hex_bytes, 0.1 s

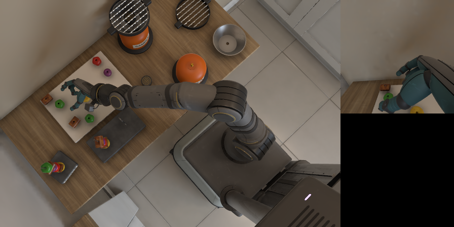R -330 948 205, -73 56 -38, -46 0 89, 41, tips 12 3 105, 12 75 106, 5 36 62. Base. Camera 1084, 0 99 16, 100 0 0

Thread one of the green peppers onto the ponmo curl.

75985E8748008008007E8800800800800800800800800800800800800
